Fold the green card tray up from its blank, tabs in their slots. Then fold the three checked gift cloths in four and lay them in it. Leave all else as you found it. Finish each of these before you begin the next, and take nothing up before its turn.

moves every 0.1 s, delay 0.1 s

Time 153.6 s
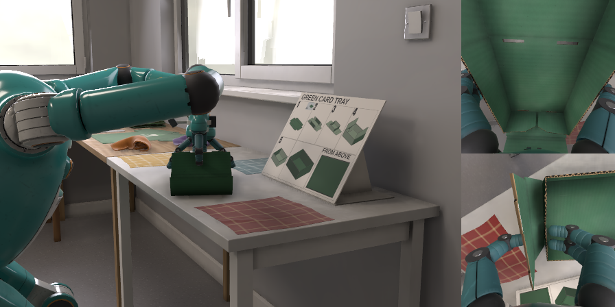C510 R480574605500600500496500600030t500476630i512523631m488523630e484522530 L477587647499599486600502505126t500597630i512404633m488407634e413519691

R499497514 Lt500498502
R499497514 Lm500504503
R500497514
R500497514 Lt500498501i500502501m500503502
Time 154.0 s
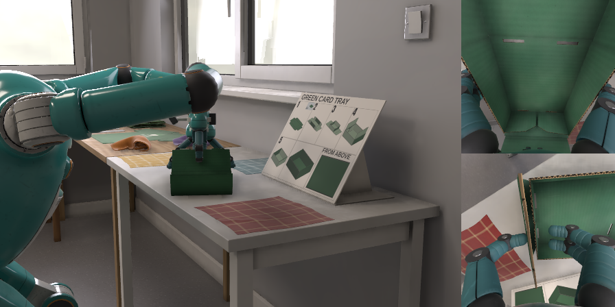C510 R480572610500600500496500600030t500476630i512523631m488523630e483522536 L477587647499599486600502505126t500597631i512405633m488407634e413519691

R499497514 Lm500502501
R499498513 Lt500499501i500501501m500501501
R500501513
R500504512t500501499 Lt500498501m500502501
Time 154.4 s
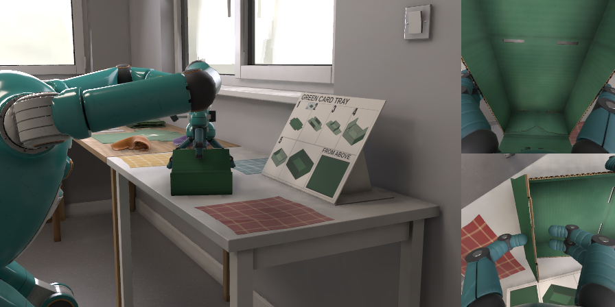C510 R479571616500600500496500600030t500476630i512523631m488523630e482521542 L477587647499599486600502505126t500597630i512404633m488406634e413519691

R500506510e498501507 Lt500498501i500502501
R499506509e498500507 Le499497500
R499506507e498500506 Lt500498502i500503502m500503502
R500505506e499503503 Lt500497502
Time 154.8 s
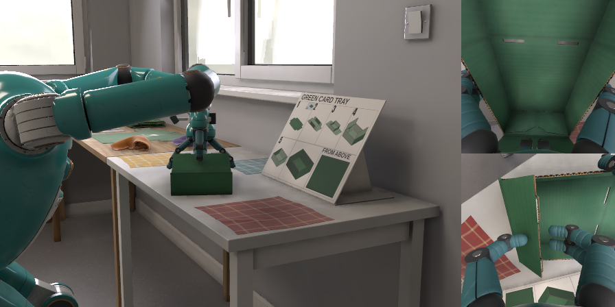C510 R479573620500600500496500600030t500476629i512523631m488523630e481522546 L477587647499599486600502505126t500597630i512405633m488407634e413519691

R500506503t500501500e500505502
Re500501500 Lt500498501m500503502
Lt500498502
Rt500501501 Lt500498502i500503502m500504503
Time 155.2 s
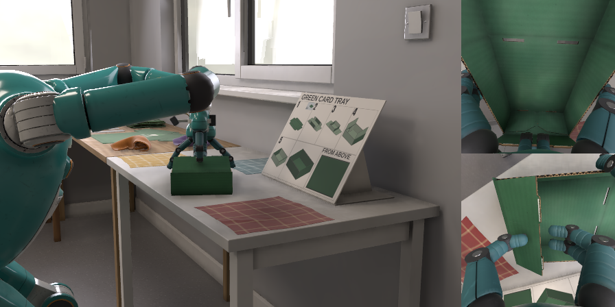C510 R479575621500600500496500600030t500476629i512523631m488523630e480523548 L477587647499599486600502505126t500596630i512405633m488407634e413518691

hold
Lt500497502
Rt500500501 Lt500498502i500502501m500503502
R500501501501500500500
R500502502502500500500
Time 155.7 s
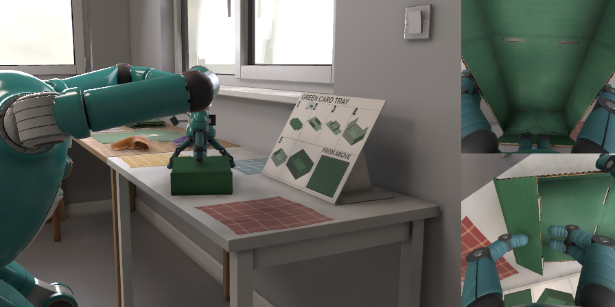C510 R479574621501600500496500600029t500477629i512523631m488523630e480522547 L477587647499599486600502505126t500597630i512405633m488407635e413518691

R500504502503500501500 Li500501501
R500505502503500501500t500500501 Lt500498501m500502501
R500505502503500500500
R500505502504500500500 Li500501501m500501501
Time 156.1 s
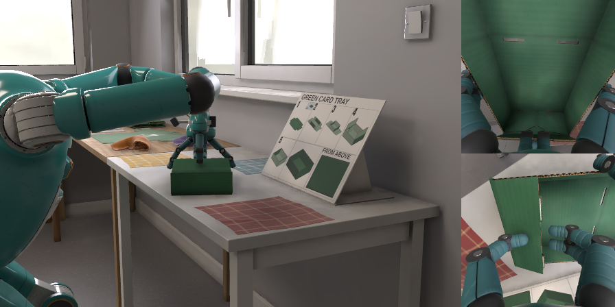C510 R479576622500600503495497600029t500477629i512523631m488523630e481524546 L477587647499599486600502505126t500597631i512405633m488407634e413518691

R500505501504500501500t500499501
R500505500503500501500 Lt500497502i500502501m500502501
R500505499503500500500 Lm500504502
R500506499503500500500 L499500500
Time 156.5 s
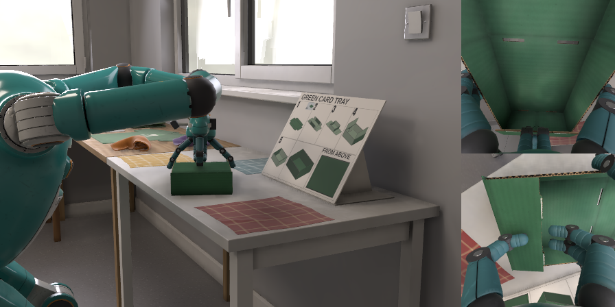C510 R479577623499600508495492600029t500477629i512523631m488523630e482525544 L477587647499599486600502505126t500597630i512405633m488406634e413518691

R500506499503500500500 Lt500497502
R500505498502500500500t500498501
Lt500497502m500501501
R501503499t500497502 Lt500498502
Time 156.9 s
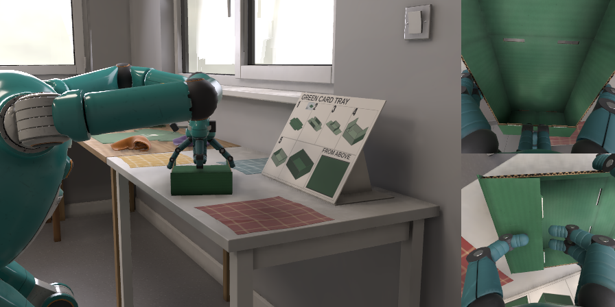C510 R479579622500599512495488599028t500478629i512523631m488523630e483526541 L477587647499599486600502505126t500596630i512406633m488408635e413518691

Rt500496502
Rt500496503
Rt500495503
L500501500i500499500
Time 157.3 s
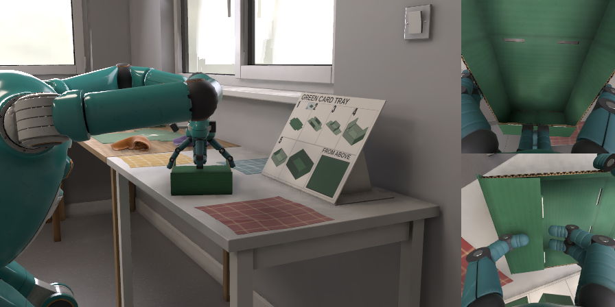C510 R479579622499599512495488599028t500477628i512523631m488523630e483527541 L477587647499599486600502505126t500597630i512406633m488407634e413518691

R500503499
Rt500495503 Lt500498501m500501501
Rt500503501i500495500m500495500 Li500501501
R501503497t500504501 Lt500497502i500503501m500502501
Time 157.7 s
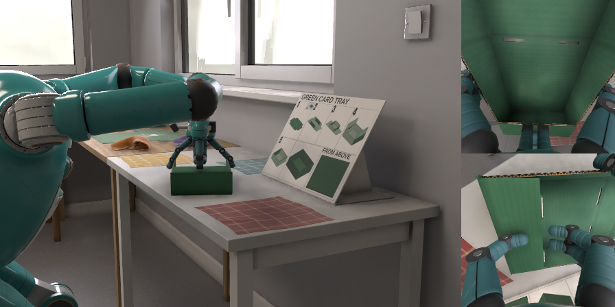C510 R479579622499599512495488599029t500477629i512523631m488523630e483527541 L477587647499599486600502505126t500597630i512404633m488407634e413518691

R501503496i500495500 Lt500496503m500503502
R501502497501500500500t500503501i500495500m500495501
R501502498i500495500m500495501 Lm500503502
R501502497t500502501i500495500m500495500 Li500499500
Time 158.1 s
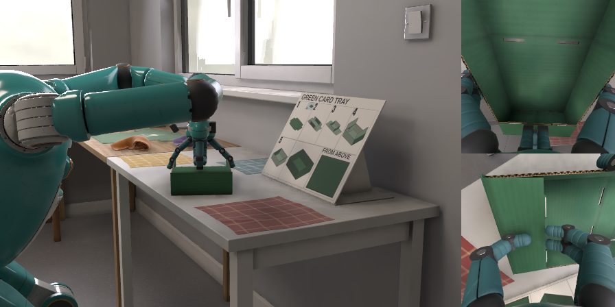C510 R479579621499599512495488599019t500481629i512517631m488518630e483527540 L477587647499599486600502505126t500597630i512407634m488407635e413518691

R501502497t500502501i500495500m500494500
R501501497t500502501i500496500 Lt500497502m500502501
R501501497t500502501m500497500 Li500502501
R500502496t500502501 Lt500496503
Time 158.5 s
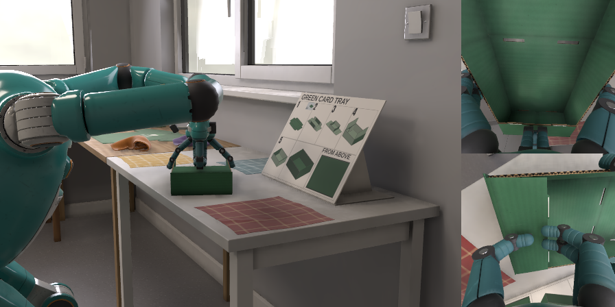C510 R479579620499599513495487599009t500485628i512512631m488512631e483527539 L477587647499599486600502505126t500596630i512405633m488407635e413518691

R500502497t500498501
Rt500502499i500495498m500495498 Lm500503502
Rt500506497i500492496m500492496 Lt500497503
Rt500508495i500492495m500491495 Lt500497502i500500501m500502502
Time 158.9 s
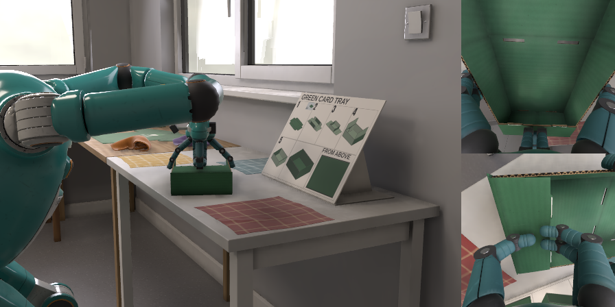C510 R479579619500599513495487599005t500488628i512510631m488510631e484527538 L477587647499599486600502505126t500596630i512406633m488408634e413518691

Rt500506498i500496498m500496498 Lt500498502i500499500
Rt500497504i500506503m500506503 Lm500502501
Ri500507504m500509505 Lt500497502i500501500
Ri500508504m500509505 Lt500496503i500503501m500503502
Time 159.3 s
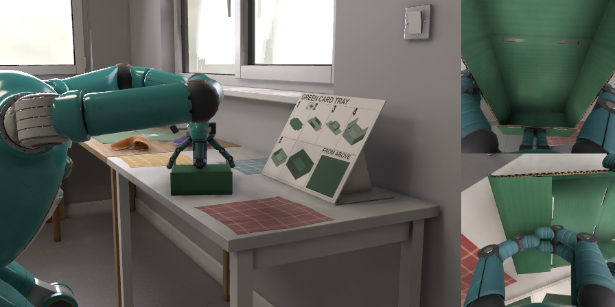C510 R479579619499599513495487599000t500493626i512504627m488504627e484527538 L477587647499599486600502505126t500597630i512404633m488407635e413518691

Rt500496503m500507504 Lt500497502i500502501
Rt500496503i500501501
R500500500 L500500500i500499500
Rt500496502 Lm500502501
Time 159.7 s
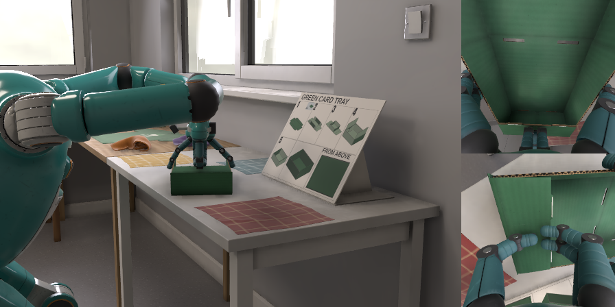C510 R479579619499599513495487599004t500490629i512511631m488512631e484527538 L477587647499599486600502505126t500597630i512406633m488407635e413518691

hold
Rt500497502m500501501 Li500501501
Rm500500499
R500501500499500500500m500499500 Lt500496503i500502501m500503502
R500501500495500500500m500498499
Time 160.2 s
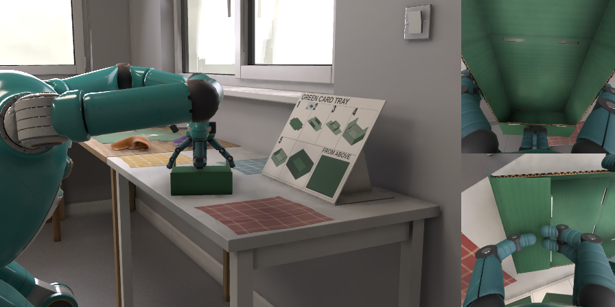C510 R479579619499599513495487599006t500488629i512510631m488513632e484527538 L477587647499599486600502505126t500597630i512404633m488407634e413518691

R500501499492500500500m500498499
R500500499489500499500m500498499
R501500499487500499500m500498499 Lt500497502
R501500500486500499500t500499501 Lt500498501m500502501
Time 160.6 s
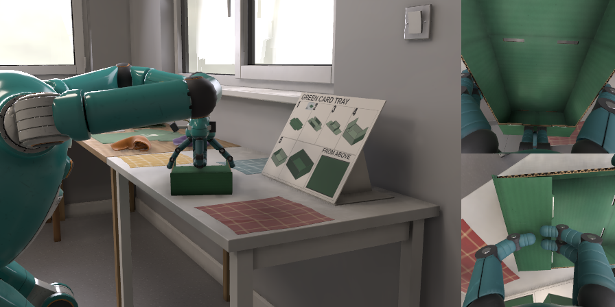C510 R479579619500600500495500600006t500487631i512510631m488511631e482525543 L477587647499599486600502505126t500596631i512405633m488407635e413518691

R501500499487500499500t500501499 Li500501500
R500500499489500499500t500502499
R500500499491500499500 Lt500497503m500503502
Rt500501499i500499500
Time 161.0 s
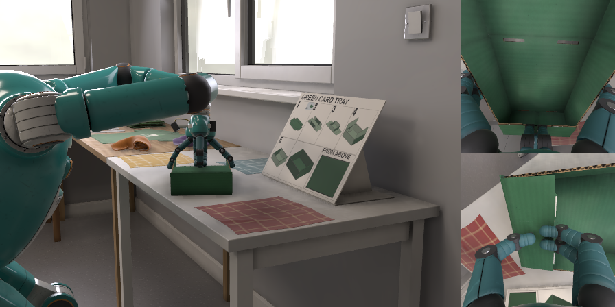C510 R480578618501598482496518598005t500488630i512510631m488510630e479524553 L477587647499599486600502505126t500596630i512406634m488408634e413518691

Rt500501499 Lt500497502i500499499
Lt500498501m500502501
Lm500501501
Rt500494500i500507500m500507501 Lt500499501
R500500498t500486500i500518500m500517500 Lm500500501
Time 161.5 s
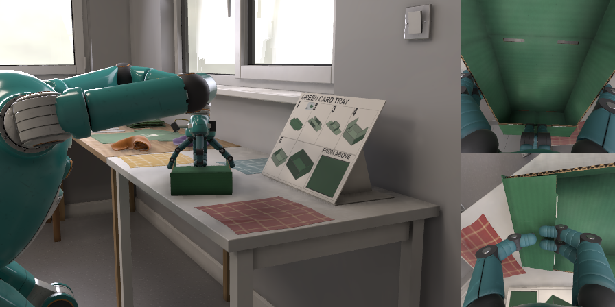C510 R479578618501598480495520598003t500489629i512509630m488510630e478524555 L477587647499599486600502505126t500597630i512406634m488407634e413518691

R500500497t500479501i500528500m500525500 Lt500498502m500502501
R500500497t500479505i500532504m500533504
R500500497i500528504m500529504 Lt500497502
R500500497i500521504m500522504 Lm500501501
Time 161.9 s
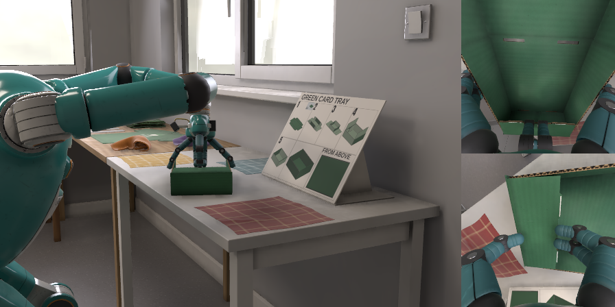C510 R479578617501598480496520598052t500467632i512537632m488536632e478523554 L477587647499599486600502505126t500597630i512406634m488408635e413518691

R500500497i500500502m500503502 Lt500498501
R501500497i500490501m500491501
R501500497t500501500i500487501m500487501
R500500497 Lt500497502m500503501
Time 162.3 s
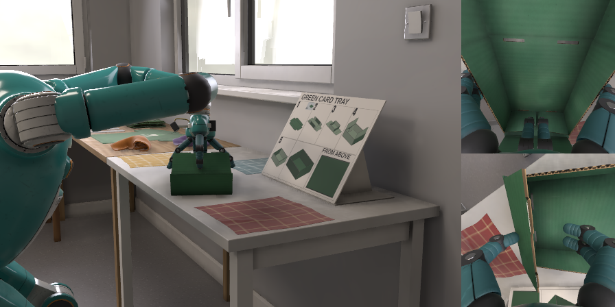C510 R480578615501598480495521598063t500463635i512542635m488544635e479523553 L477587647499599486600502505126t500597630i512406634m488407634e413518691

R500500497m500495500 Lt500496503i500499500m500503502
R500500497 Lm500503502
R500499497 Li500500501
R500499497t500500501m500499500 Li500502502
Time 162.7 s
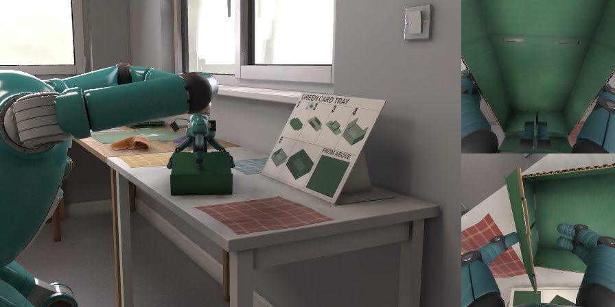C510 R480578614501598480495520598056t500463634i512536636m488537636e479523552 L477587647499599486600502505126t500596631i512404633m488407634e413518691

R500499497
R500500497
R501499497
R501499498
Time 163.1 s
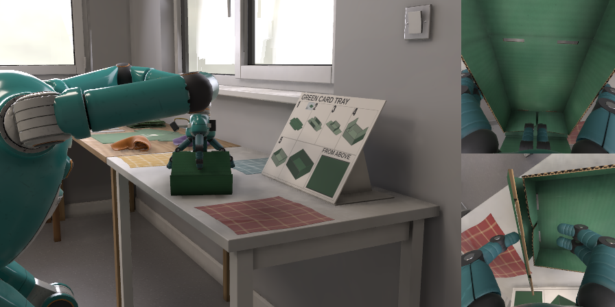C510 R480577612501598480495520598057t500463635i512536636m488536636e480523550 L477587647499599486600502505126t500596631i512404633m488407635e413518691

R500498498
R500498498
R500498498
hold
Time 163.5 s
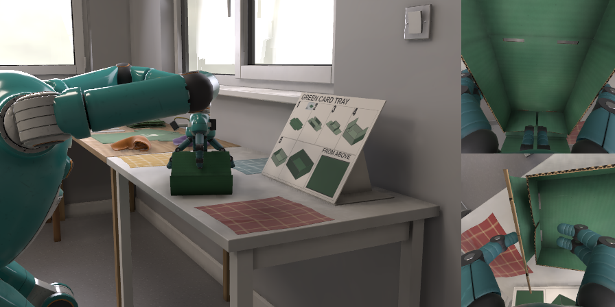C510 R480577611501598480495520598056t500463635i512536636m488536636e480523549 L477587647499599486600502505126t500596631i512404633m488407635e413518691

hold
hold
R500499500502500501500t500504496i500495495m500495495
R500499500504500501500t500505494
R500499499506500500500t500503498i500497498m500497498e504498486
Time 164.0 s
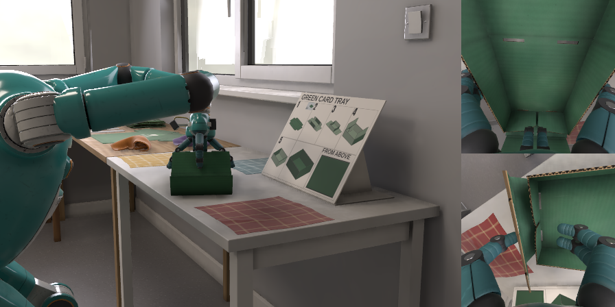C510 R480576611501598481495519598055t500463635i512535635m488535635e480523548 L477587647499599486600502505126t500596631i512404633m488407635e413518691

R500498498507500500500t500504501i500498502m500498502
R501498498508500501500t500511500i500493501m500493501
R501497499509500501500t500518495i500486498m500486498
R500498499509500501500t500517494i500487496m500487496
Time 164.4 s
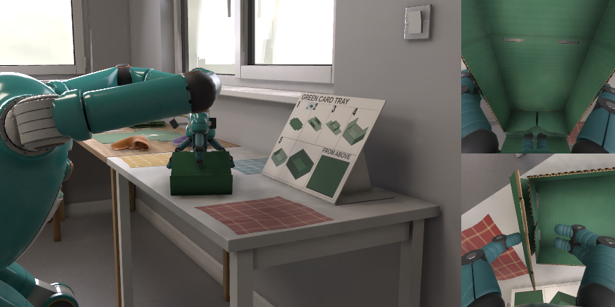C510 R480576611500600491495509599044t500469633i512530634m488530633e482523542 L477587647498599486600502505126t500596631i512404633m488407635e413519691

R500498498509500501500t500493501i500501498m500501498
R501498498510500501500t500485501i500509499m500509499
R501497498511500501500t500482501
R500497497511499501500
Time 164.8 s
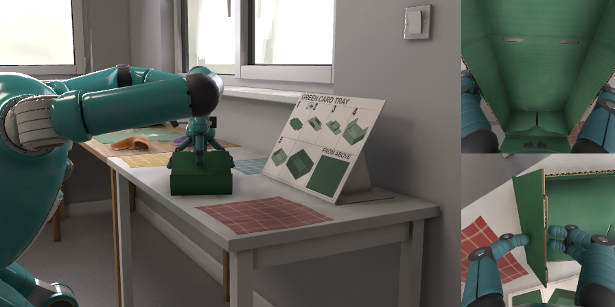C510 R480575611499600505495495600034t500474631i512524631m488524631e484524534 L477587647499599486600502505126t500596631i512404633m488407635e413519691

R500497497511499500500t500499499
R501497497512500501500t500503500
R501497497512500501500e500502474
R501497497512500501500t500503500
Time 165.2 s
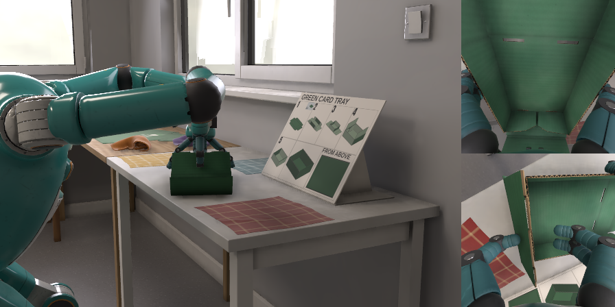C510 R480573610498598522494478597047t500466629i512530631m488530630e485526523 L477587647499599486600502505126t500596631i512404633m488407635e413519691

R500496497512500501500 Li500502501m500504503
R500497497512500501500
R501495498512500501500
R501495497512500501500
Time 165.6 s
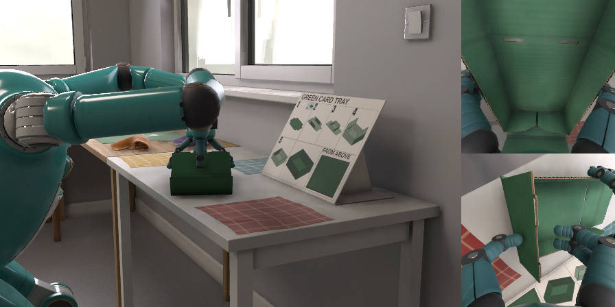C510 R480572609498592539494461592045t500468630i512530631m488530630e484528512 L477587647499599486600502505126t500596631i512405633m488407635e413518691

R500495497512500501500
R500495497512500501500
R501495496511500501500
R501496495511500501500
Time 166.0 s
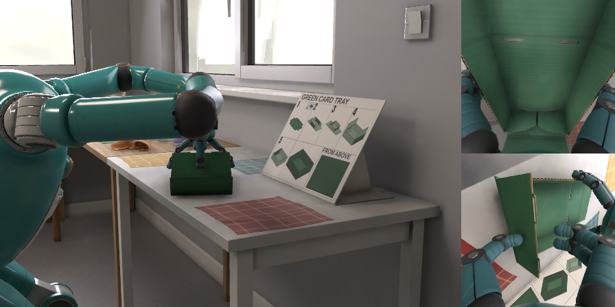C510 R480569608496584555495445583044t500469629i512530631m488530630e483532502 L477587647499599485600502505126t500596631i512405633m488407635e413518691

R500499494511500501500
R501503487509500501500
R501506480507500500500
R501512480505500500500
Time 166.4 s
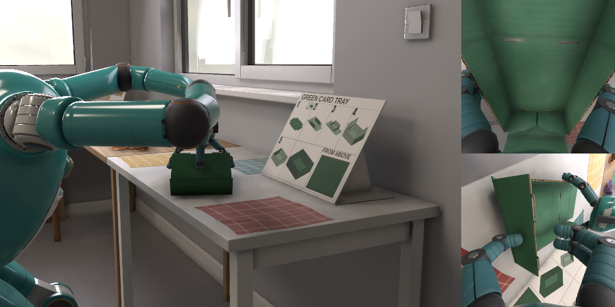C510 R481568605496574567495433574044t500469629i512530631m488530630e480535492 L477587647499599485600502505126t500596631i512405633m488407635e413518691

R501517486
R501519493
R500518500
R499513508
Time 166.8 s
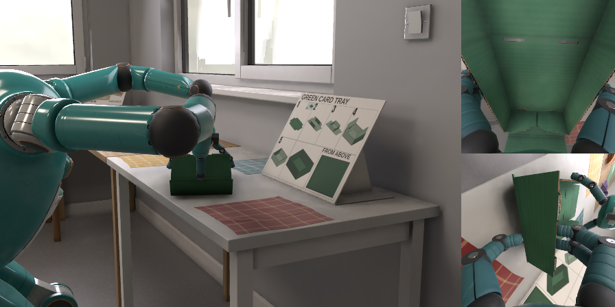C510 R481575599496571570495430571044t500469629i512530631m488530630e476537484 L477587647498599485600502505126t500596631i512405633m488407635e413518691

R499508514
R499504511e505501509
hold
hold
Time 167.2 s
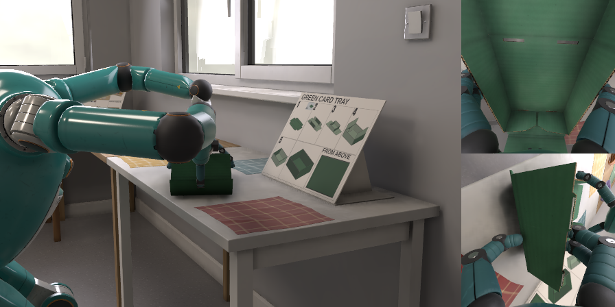C510 R480579603495571570495430571044t500469629i512530631m488530630e478540488 L477587647498599486600502505126t500596631i512405633m488407635e413518691

hold
R500500506501500500500 Lt500498502i500502501m500505503
R500500512
R500501515499501500500
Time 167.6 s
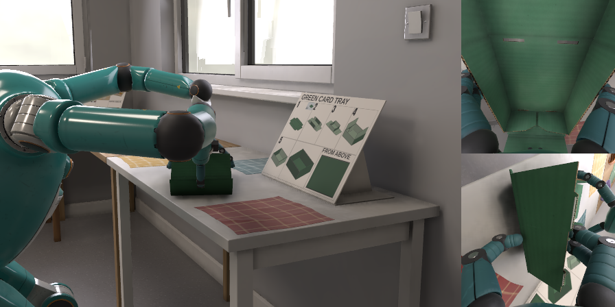C510 R481579604496571570495429571044t500469629i512530631m488530630e478540488 L477587647498599486600502505126t500596631i512405633m488407635e413518691

R499503516497501500500t500498502
R499504514495500500500t500496503 Lt500498502m500503502
R500506511493500500500t500494504 Lt500498501m500502501
R500507507492500500500t500493504 Li500501500m500501501
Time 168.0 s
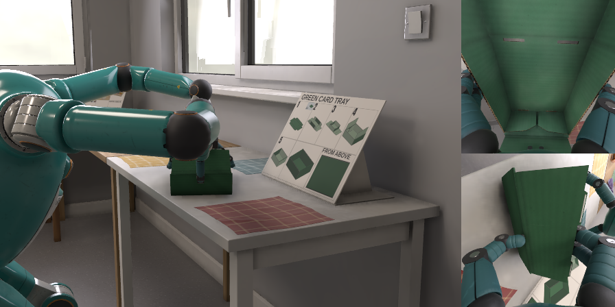C510 R480578609496573568496432573041t500473627i512530631m488530630e481540496 L477587647499599486600502505126t500597631i512406633m488408635e413518691

R500508504492500500500t500492505 Lt500498501i500499500m500501500
R500503503492500500500
R499502502492500500500 Lt500497503i500500501m500503502
R499502502492500499500 Lt500496503i500503502
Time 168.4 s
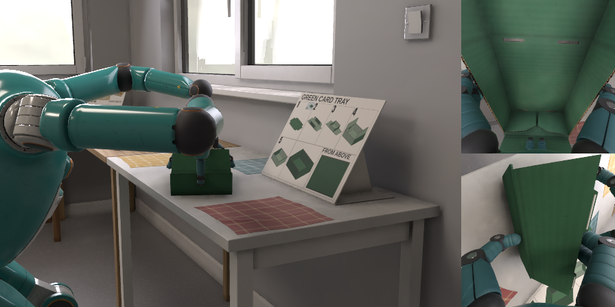C510 R480580611496581558496441581048t500465631i512531631m488530630e483539503 L477587647499599486600502505126t500597630i512404633m488407634e413518691

R500502502492500499500t500501500
R500502501493500499500t500502499
R500503501493500499500t500503499 Lt500497502i500502501m500504502
R500503501494500500500t500503499
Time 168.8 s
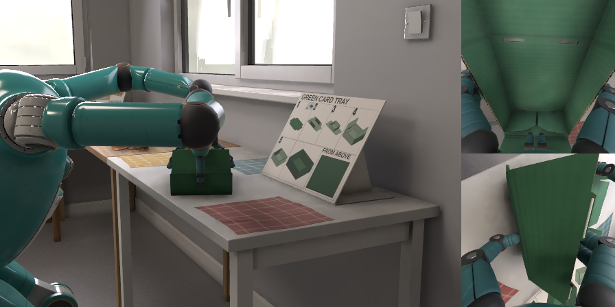C510 R480581612497587549495451587048t500465631i512531631m488530630e484537509 L477587647499599486600502505126t500596631i512405633m488407634e413518691

R500502501496500500500t500503499
R500501500498500500500t500503499 Lt500498502m500503502
Lm500502502
R500500501t500502499 Lt500499501i500501500
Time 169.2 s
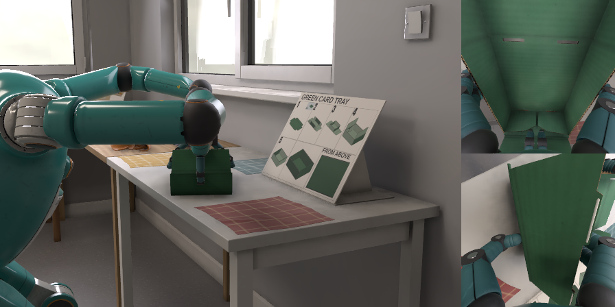C510 R480582612498590543495457590046t500467630i512531631m488530630e485536512 L477587647499599486600502505126t500596631i512405633m488408635e413518691

Rt500502499 Lm500502501
Li500499500m500501501
Rt500502499 Li500499499m500501500
hold
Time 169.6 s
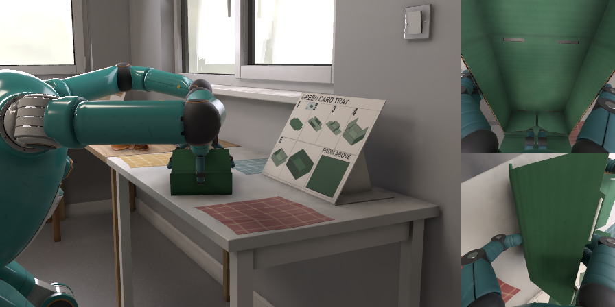C510 R480582612497590543495457590045t500468630i512531631m488530630e485536512 L477587647499599486600502505126t500597630i512405633m488407634e413518691

R500499500501500500500 Li500501501
R500498500503500500500
R500498499504500500500 Lt500499501
R500498499505500500500
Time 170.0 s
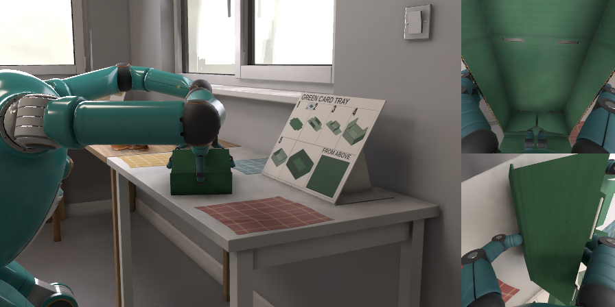C510 R480582612497589545495454589045t500468629i512531631m488530630e485536511 L477587647499599486600502505126t500597631i512404633m488407634e413518691

R501498499505500500500 Lm500500501
R501498499506500500500
R500498498506500501500
R500498498507500501500 Lt500498501m500502501
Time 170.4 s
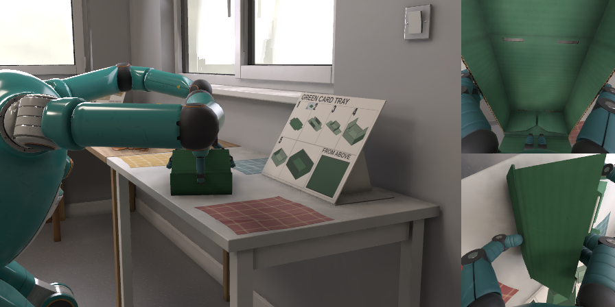C510 R480581611497585553495447585045t500469629i512531631m488530630e484538507 L477587647499599486600502505126t500597630i512404633m488406634e413518691

R500498498507500500500 Lt500496502i500502501m500503502
R500498497507500500500e496501484 Lt500496503i500503502m500504502
R500498497507500501500t500501500
R500498495507500501500
